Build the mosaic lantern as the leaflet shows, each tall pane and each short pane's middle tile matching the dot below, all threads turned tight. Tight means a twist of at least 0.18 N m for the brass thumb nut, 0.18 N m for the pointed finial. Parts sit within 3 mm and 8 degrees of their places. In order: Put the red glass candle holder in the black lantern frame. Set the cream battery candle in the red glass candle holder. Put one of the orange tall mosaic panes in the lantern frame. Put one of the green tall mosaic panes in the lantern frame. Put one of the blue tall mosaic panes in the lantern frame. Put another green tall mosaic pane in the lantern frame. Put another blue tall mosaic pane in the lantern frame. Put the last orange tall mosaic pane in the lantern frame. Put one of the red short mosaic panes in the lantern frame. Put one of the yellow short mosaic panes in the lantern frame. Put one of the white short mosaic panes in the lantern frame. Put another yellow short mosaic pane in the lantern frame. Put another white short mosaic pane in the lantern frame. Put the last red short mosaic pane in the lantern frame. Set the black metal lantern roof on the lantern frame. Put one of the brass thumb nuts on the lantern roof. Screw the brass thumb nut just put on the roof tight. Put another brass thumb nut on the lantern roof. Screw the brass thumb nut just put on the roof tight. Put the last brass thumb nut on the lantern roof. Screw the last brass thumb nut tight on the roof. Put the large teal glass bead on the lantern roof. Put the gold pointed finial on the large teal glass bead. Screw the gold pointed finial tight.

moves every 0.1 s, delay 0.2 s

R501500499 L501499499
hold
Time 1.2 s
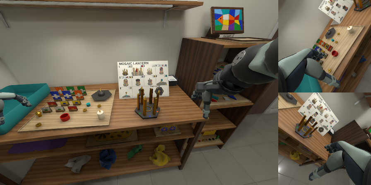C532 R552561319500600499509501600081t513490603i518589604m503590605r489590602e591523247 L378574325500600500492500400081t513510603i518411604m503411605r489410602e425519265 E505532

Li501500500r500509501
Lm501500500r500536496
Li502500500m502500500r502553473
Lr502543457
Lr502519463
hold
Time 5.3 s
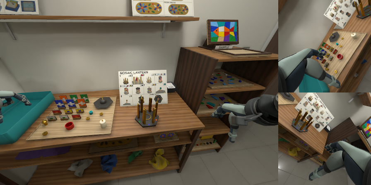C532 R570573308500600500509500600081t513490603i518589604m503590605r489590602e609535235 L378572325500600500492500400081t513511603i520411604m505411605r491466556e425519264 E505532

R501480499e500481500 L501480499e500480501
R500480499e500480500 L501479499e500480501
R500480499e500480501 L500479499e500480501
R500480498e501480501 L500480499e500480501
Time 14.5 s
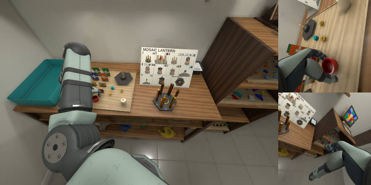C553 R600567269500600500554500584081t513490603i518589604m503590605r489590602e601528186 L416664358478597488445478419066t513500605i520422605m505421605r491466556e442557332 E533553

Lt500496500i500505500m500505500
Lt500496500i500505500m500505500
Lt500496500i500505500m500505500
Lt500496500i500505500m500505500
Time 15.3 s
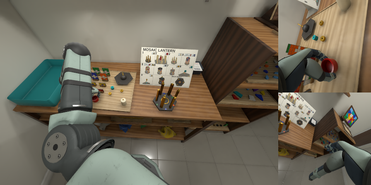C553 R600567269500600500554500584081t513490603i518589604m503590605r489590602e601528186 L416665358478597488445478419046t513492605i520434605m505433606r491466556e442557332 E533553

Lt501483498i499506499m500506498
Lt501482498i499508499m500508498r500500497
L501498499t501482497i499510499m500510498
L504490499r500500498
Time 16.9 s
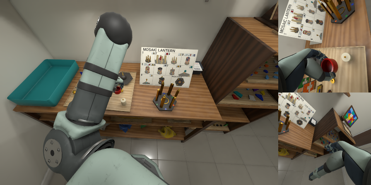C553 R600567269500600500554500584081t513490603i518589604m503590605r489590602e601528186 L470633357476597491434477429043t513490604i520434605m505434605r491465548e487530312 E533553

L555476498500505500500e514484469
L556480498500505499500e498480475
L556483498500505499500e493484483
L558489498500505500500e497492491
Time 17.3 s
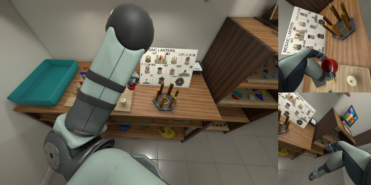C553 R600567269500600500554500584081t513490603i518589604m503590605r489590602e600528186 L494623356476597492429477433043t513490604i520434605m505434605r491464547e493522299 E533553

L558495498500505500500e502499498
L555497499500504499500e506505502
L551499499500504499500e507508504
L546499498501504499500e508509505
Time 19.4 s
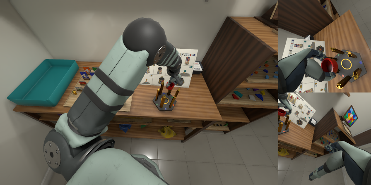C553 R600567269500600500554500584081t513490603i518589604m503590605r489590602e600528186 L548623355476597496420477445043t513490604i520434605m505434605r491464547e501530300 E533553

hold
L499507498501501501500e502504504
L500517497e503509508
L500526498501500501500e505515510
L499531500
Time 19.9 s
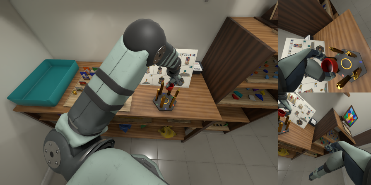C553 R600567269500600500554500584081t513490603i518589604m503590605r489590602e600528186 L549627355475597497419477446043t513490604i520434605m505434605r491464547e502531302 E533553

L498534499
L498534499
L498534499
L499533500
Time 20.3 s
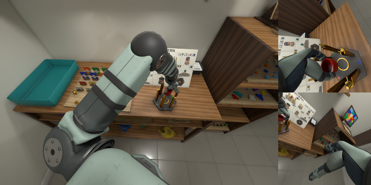C553 R600567269500600500554500584081t513490603i518589604m503590605r489590602e600528186 L549642355474596497420477445043t513490604i520434605m505434605r491464547e505540306 E533553

L499531500
L498527500
L498520500
L498514499
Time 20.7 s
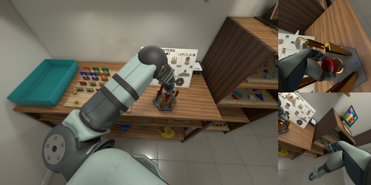C553 R599567269500600500554500584081t513490603i518589604m503590605r489590602e600528185 L549656355474596497420477445043t513490604i520434605m505434605r491464547e507550310 E533553

L498507499
hold
hold
hold
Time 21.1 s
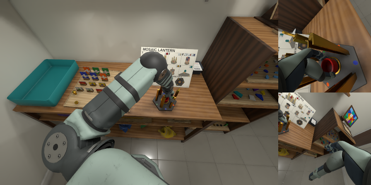C553 R600567269500600500554500584081t513490603i518589604m503590605r489590602e600528185 L548660355474597497420477445043t513490604i520434605m505434605r491464547e508553311 E533553

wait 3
L500501499
L501504499500500499500
L500505500
L499504500
L498503500
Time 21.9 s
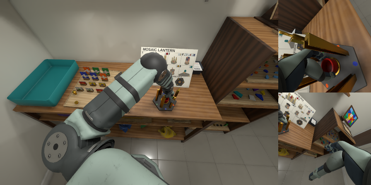C553 R600567269500600500554500584081t513490603i518589604m503590605r489590602e600528186 L549662355475597497419477445043t513490604i520434605m505434605r491464547e508555311 E533553

hold
hold
L499500499
hold
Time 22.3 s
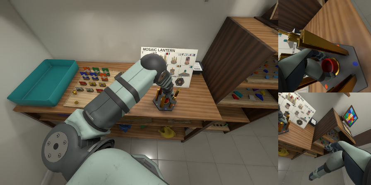C553 R600567269500600500554500584081t513490603i518589604m503590605r489590602e600528186 L549662355475597497419478445043t513490604i520435605m505434605r491464547e508555311 E533553

hold
Lt500491499i500504499m500505499
Lt500499500i500500501m500501500
L499501500t500501500i500499500m500499500
hold
Li500499500m500499500
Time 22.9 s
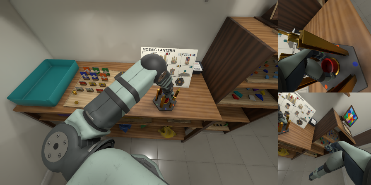C553 R600567269500600500554500584081t513490603i518589604m503590605r489590602e600528186 L549663355475597497419478445046t513492604i520434606m505433605r491464547e508556311 E533553

Lt501500500i500498500m500498500
Lt500504500i500495500m500494500
L498498499t500505500i500494500r500501504
L499492499t499503500i500496500
L499484500t500499500r500501504
L499473499r500501505
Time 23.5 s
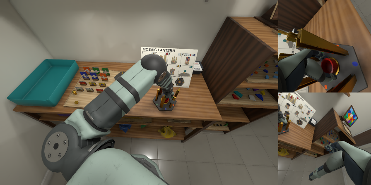C553 R600567269500600500554500584081t513490603i518589604m503590605r489590602e600528185 L549662355475597497419477445056t513496604i520428606m505427605r491465549e508554311 E533553

L499464499
L499460499r500501503
L498458500
L499456500r500500501
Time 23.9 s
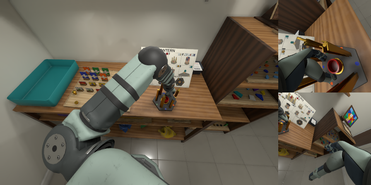C553 R599567269500600500554500584081t513490603i518589604m503590605r489590602e600528185 L549650355475597498419478445055t513495604i520427606m505427605r491466554e506544308 E533553

L498456500499500500500
L491460499
L482465498500499499500
L463479497500499498500
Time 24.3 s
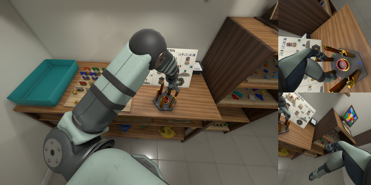C553 R600567269500600500554500584081t513490603i518589604m503590605r489590602e600528186 L548631355475597497419477445055t513495604i520427606m505427605r491466555e501531303 E533553

L446493497500499497500
L440502496500499497500
L440506496500498498500
L445511496500498498500
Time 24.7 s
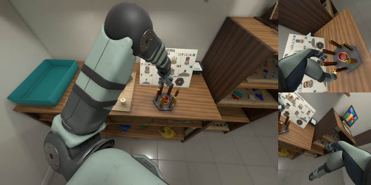C553 R599567269500600500554500584081t513490603i518589604m503590605r489590602e600528186 L531624354478598497420480444055t513495604i520427606m505427605r491466555e488521302 E533553

L450516496500499498500
L454519496499499498500
L456521497
L457522497500499499500
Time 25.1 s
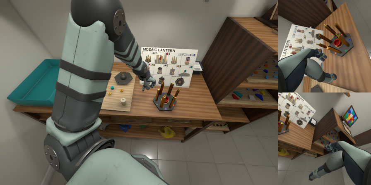C553 R600567269500600500554500584081t513490603i518589604m503590605r489590602e600528186 L508629352482598497420483442055t513495604i520427606m505427605r491466555e476520307 E533553

L457522496501499498500
L457521496500499498500
L458521497500499498500
L460522497500499498500
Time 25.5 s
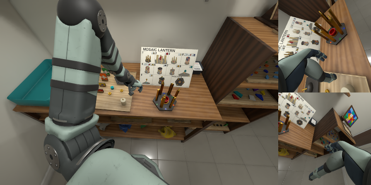C553 R600567269500600500554500584081t513490603i518589604m503590605r489590602e601528186 L489639350484599497421485441055t513495604i520427606m505427605r491466555e464525315 E533553

L465522497500499499500
L477522498
L489522498
L497520499
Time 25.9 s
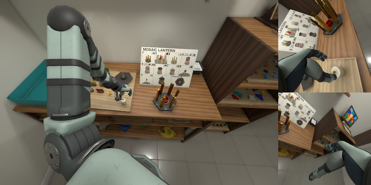C553 R600567269500600500554500584081t513490603i518589604m503590605r489590602e601528186 L473649349487599496421487440055t513495604i520427606m505427605r491466555e453533322 E533553

L500516499
L500509499
hold
hold
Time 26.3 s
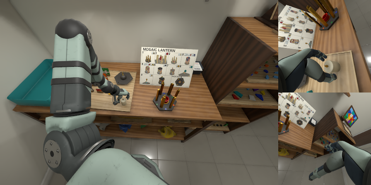C553 R600567269500600500554500584081t513490603i518589604m503590605r489590602e601528186 L471657349487599496421487440055t513495604i520427606m505427605r491466555e452539326 E533553

hold
hold
hold
hold
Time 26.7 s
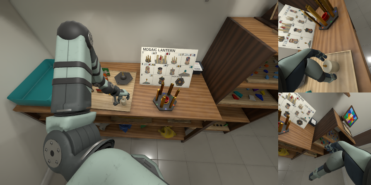C553 R600567269500600500554500584081t513490603i518589604m503590605r489590602e601528186 L471657349487599496421487440055t513495604i520427606m505427605r491466555e452539326 E533553

hold
L501499499
hold
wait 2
L499503500501499499500t500496500i500503500m500504500
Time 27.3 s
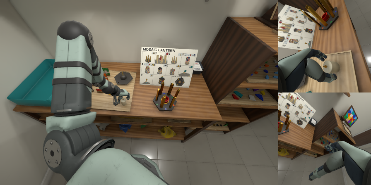C553 R600567269500600500554500584081t513490603i518589604m503590605r489590602e601528186 L472657349487599496421487440055t513495604i520427606m505427605r491466555e452539326 E533553

L499505501t500494500i500504500m500505500
L499503501i500504500m500505500
L499501500t499495500i500505500m500505500
Lt499496500i500505500m500505500
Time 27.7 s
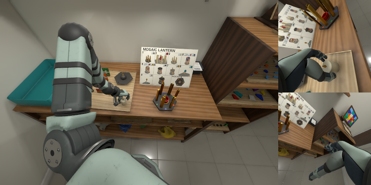C553 R600567269500600500554500584081t513490603i518589604m503590605r489590602e601528186 L472659350488599497422488439046t513490604i520431606m505431605r491466555e451541327 E533553

Lt500496500i500505500m500505500
Lt500496500i500505500m500505500
Lt500496500i500506500m500505500
Lt500501500i500506500m500501500
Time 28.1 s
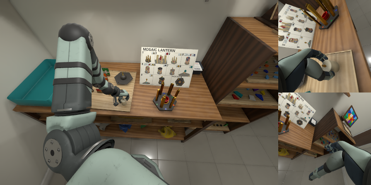C553 R600567269500600500554500584081t513490603i518589604m503590605r489590602e601528186 L471659350488599497422488439036t513486604i520437606m505437606r491466555e451541327 E533553

Lt500500499i500501500m500501500
Lt501492499i499503499m500504499r500500499
Lt501484498i499505499m500507498r500500497
Lt501481497i499508498m500509497
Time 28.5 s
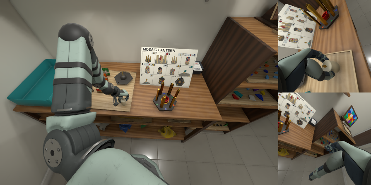C553 R600567269500600500554500584081t513490603i518589604m503590605r489590602e601528186 L472659350488599497422488439034t513486604i520440606m505439606r491466555e451541327 E533553

L500497499r500500498
L503489499t501482496i499510498m500510497r500500498
L508480500500501500500r500500498
L522471500r500500498
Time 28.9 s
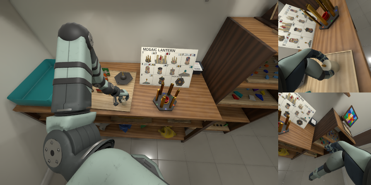C553 R600567269500600500554500584081t513490603i518589604m503590605r489590602e601528185 L472657350488599497422488439032t513484604i520440605m505439605r491466552e452539326 E533553

L536464501500502500500
L543461501r500499498
L545459501500502500500
L545459502500502500500
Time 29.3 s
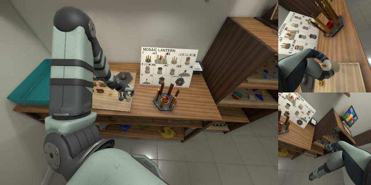C553 R600567269500600500554500584081t513490603i518589604m503590605r489590602e601528186 L486643351487599497420488441031t513484604i520440606m505439605r491466550e462527318 E533553

L545459502500502500500r500499498
L545460502500502500500
L547462502500502499500
L550468502500502499500
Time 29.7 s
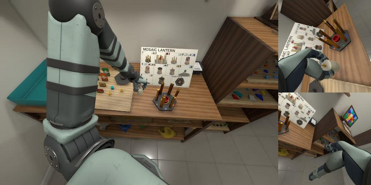C553 R600567269500600500554500584081t513490603i518589604m503590605r489590602e600528186 L506625352487599498418488443031t513484604i520440606m505439605r491465548e472517305 E533553

L553475503500503500500
L552486503500503500500
L550496502500502499500
L545500502501502499500
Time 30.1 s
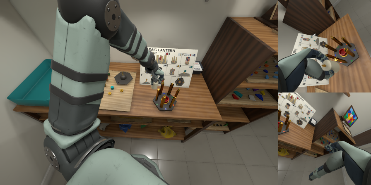C553 R600567269500600500554500584081t513490603i518589604m503590605r489590602e600528186 L530614353487599498416488447031t513484604i520440606m505439605r491464547e483517300 E533553

L540501502501502499500
L527505501
L514508500
L505506500
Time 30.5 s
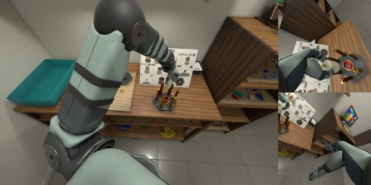C553 R600567269500600500554500584081t513490603i518589604m503590605r489590602e600528186 L547616354487599499415488449031t513484604i520440606m505439605r491464547e492523301 E533553

hold
hold
L498499500500501500500
hold
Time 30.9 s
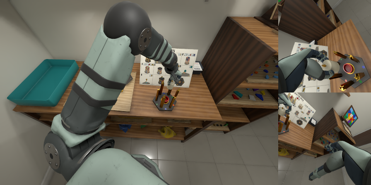C553 R600567269500600500554500584081t513490603i518589604m503590605r489590602e600528186 L549617354488599499415489449031t513484604i520440606m505439605r491464547e493524301 E533553

hold
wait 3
L497499500
hold
hold
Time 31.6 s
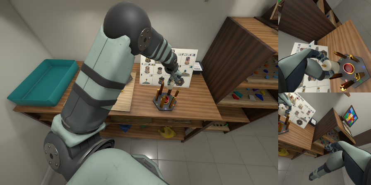C553 R600567269500600500554500584081t513490603i518589604m503590605r489590602e600528186 L549617354488599499415489449031t513484604i520440606m505439605r491464547e493524302 E533553

hold
L499509500
L499519500501500501500
L499528500
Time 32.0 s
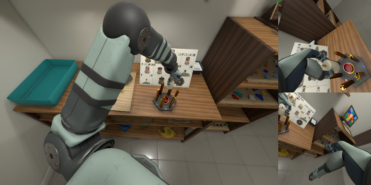C553 R600567269500600500554500584081t513490603i518589604m503590605r489590602e600528186 L548619355488599499415489449031t513484604i520440606m505439605r491464547e493525302 E533553

L499534500
L499537500
L499536500
L498534499
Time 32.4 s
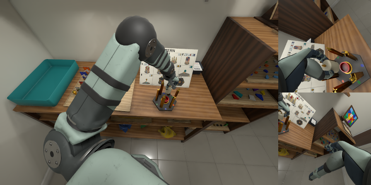C553 R600567269500600500554500584081t513490603i518589604m503590605r489590602e600528186 L548633355487599499415488449031t513484604i520440606m505439605r491464547e498533307 E533553

L498530499
L498523500
L498516500
L499507499
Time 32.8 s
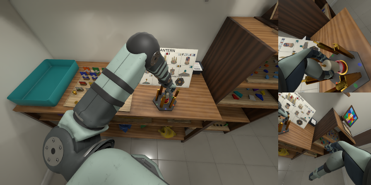C553 R600567269500600500554500584081t513490603i518589604m503590605r489590602e600528185 L548647355487599499415488449031t513484604i520440606m505439605r491464547e501542311 E533553

L499501499
hold
hold
L499499500
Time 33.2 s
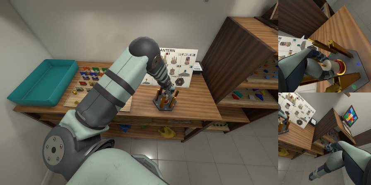C553 R600567269500600500554500584081t513490603i518589604m503590605r489590602e600528186 L548649355487599499415488449031t513484604i520440606m505439605r491464547e502543312 E533553

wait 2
L500502500
L501504500500499500500
L500505500
L499506499
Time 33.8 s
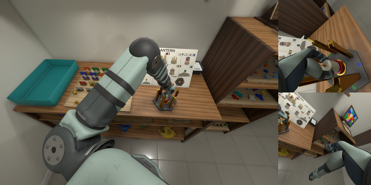C553 R600567269500600500554500584081t513490603i518589604m503590605r489590602e600528186 L549650355487599499415488449031t513484604i520440606m505439605r491464547e502544312 E533553

L498508499
L498509499
L499510500
L499509500
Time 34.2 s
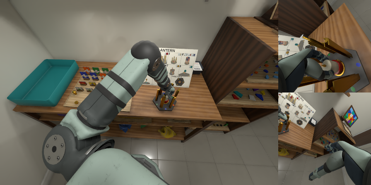C553 R600567269500600500554500584081t513490603i518589604m503590605r489590602e600528186 L549654355487599499415488449031t513484604i520440606m505439605r491464547e503547313 E533553

hold
Lt503482496r500499500
hold
L499500500
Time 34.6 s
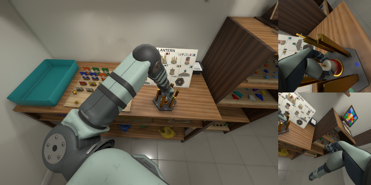C553 R600567269500600500554500584081t513490603i518589604m503590605r489590602e600528185 L549656355487599499415488449031t513484604i520440606m505439605r491464547e503549313 E533553

hold
hold
Lt500486497i499507498m500507498
L499501500t500495499i500502499m500502499
Lt500501500i500499500m500499500
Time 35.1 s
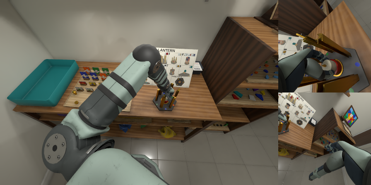C553 R600567269500600500554500584081t513490603i518589604m503590605r489590602e600528186 L549656355487599499415488449031t514484605i520440606m505440605r491464547e503549313 E533553

hold
L498500499i500499500m500499500
Lt501500500i500499500m500499500
Lt500502500i500497500m500497500
L499498500t500506500i500492500m500492500r500501502
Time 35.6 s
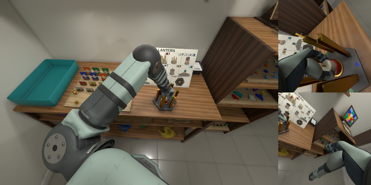C553 R600567269500600500554500584081t513490603i518589604m503590605r489590602e600528186 L549657355487599499415488448036t514486605i520438605m505438605r491464547e503549313 E533553

L499493500t499506500r500502505
L499485500t499503500r500502506
L499476499m500499500r500501505
L499469499r500501503
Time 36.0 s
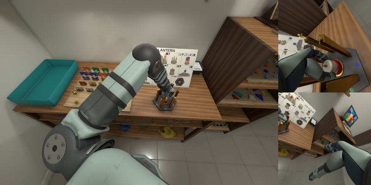C553 R600567269500600500554500584081t513490603i518589604m503590605r489590602e600528185 L549654355487599499415488449048t513492605i520431605m505430605r491466552e503547313 E533553

L499463499r500500502
L499459499
L499459499r500500501
L499462500
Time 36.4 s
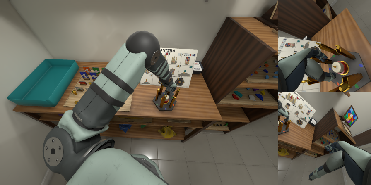C553 R600567269500600500554500584081t513490603i518589604m503590605r489590602e600528186 L549638355487599499415488448048t513492605i520431605m505430605r491466555e499536308 E533553

L498469500
L498478500
L499488500
hold
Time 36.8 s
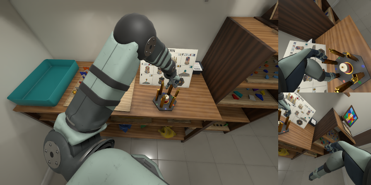C553 R600567269500600500554500584081t513490603i518589604m503590605r489590602e600528186 L549624355487599500415488448048t513492605i520431605m505430605r491466555e496528304 E533553

hold
hold
B504502497
B513509489
B525518479
